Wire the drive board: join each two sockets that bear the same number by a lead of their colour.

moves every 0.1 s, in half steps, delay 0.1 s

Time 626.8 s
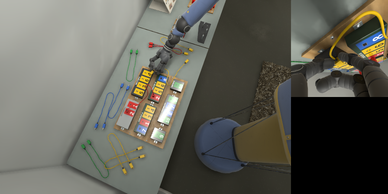C571 R501771388450569448548472417000t500477664i515505673m485474618e617636468

Rt500505502i500492495
Rt500504503
Rt500503503i500492496
Rt500500503
Rt500497502
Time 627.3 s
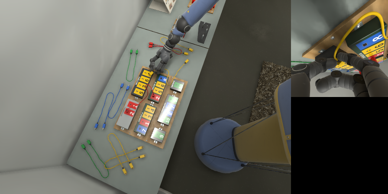C571 R501771389450569449548473416000t500483666i515504672m485474618e617635468

Rt500494502i500507503
Rt500493501i500509504
R499502496t500495500
Rt500495499i500509503
Ri500508502
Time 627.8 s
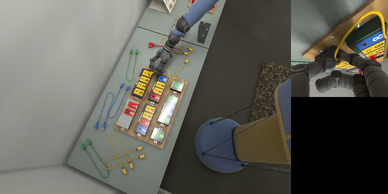C571 R501771388450569448548473416000t500481665i515511676m485474618e617635468

Rt500495500
Rt500495502
Rt500496503
Rt500498504
Rt500500504
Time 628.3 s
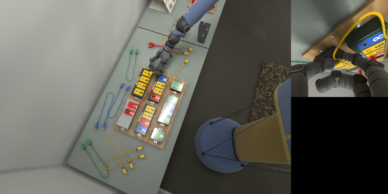C571 R501772388450569448548472417000t500479664i515518677m485474618e617636468

Rt500501504
Rt500501504
Rt500500503
Rt500497502
R503500493t500495501
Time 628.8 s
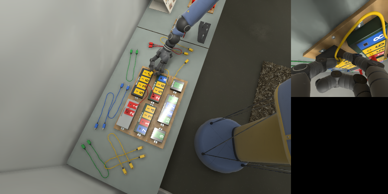C571 R501771389449569449548473416000t500482667i515518677m485474618e617635468

R503496493t500495500
R501494494t500495499
Rt500495499
Rt500498499
Rt500501500
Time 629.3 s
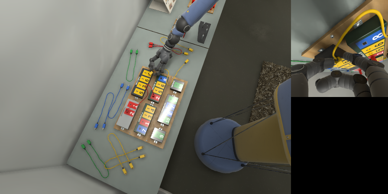C571 R501771388450569448548472417000t500476666i515518677m485474618e617635468

Rt500503501
Ri500500501
hold
hold
hold
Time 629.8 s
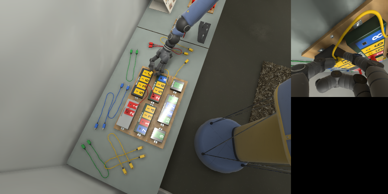C571 R501771388450569448548472417000t500479667i515518678m485474618e617635468

hold
R502488498505484497500
R500480500511470496500e468478492
R496476499511464496500
R496482499511462496500
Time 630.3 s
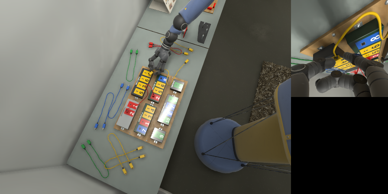C571 R501769388458573445558475422000t500479667i515518678m485474618e615633467

R498484500509462496500
R498482502507460494500
R498480502505460495500
R497480505504464497500
R496486503502476498500
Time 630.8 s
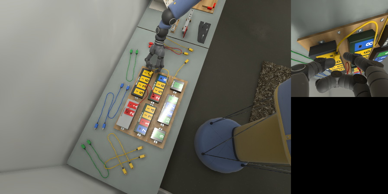C571 R501765389480577439580477445000t500479667i515518678m485474618e605628464

hold
hold
hold
R502510491506502511500
R499522486510502518500e509510502
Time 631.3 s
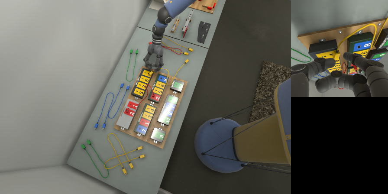C571 R500764389485577438584477450000t500479667i515518678m485474618e600627462

R499524486509502514500e500508498
R496516489
R498512490
R503508493
R505504497
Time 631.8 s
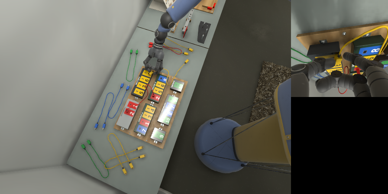C571 R499770387478579442585486449000t500479667i515518678m485474618e600628462

R505500497
hold
hold
hold
R505500495
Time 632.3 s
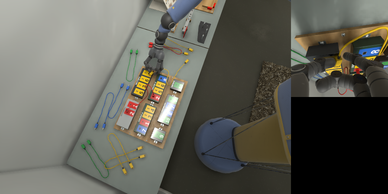C571 R500771387478579442585486449000t500479667i515518678m485474618e600629462

R507500494
R507500496
hold
hold
Rt500501499
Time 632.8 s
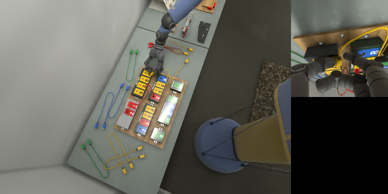C571 R500771386478579442585487449000t500479667i515518678m485474618e601629462

hold
Ri500491497
hold
Rt500500501i500491497
Ri500491496
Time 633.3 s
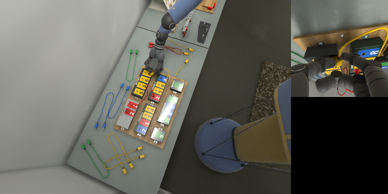C571 R500771386478579442585486449000t500480666i515512676m485474618e601629462

Rt500501500i500491496
Rt500501498
Rt500501499
hold
Rt500502498
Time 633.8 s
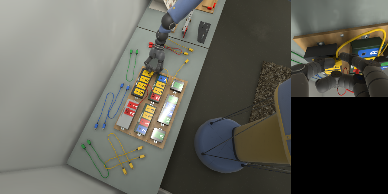C571 R501771386478579442585486449000t500478666i515509675m485474618e601629462

R502496498t500503498
hold
hold
R502486498
R502476498
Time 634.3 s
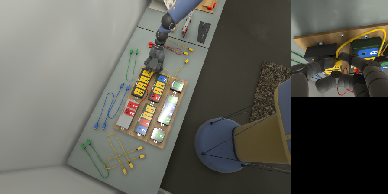C571 R500771386478579442585486449000t500478665i515508675m485474618e601629462

R502462498
R504454497
R502450498
R502452498
R502468498
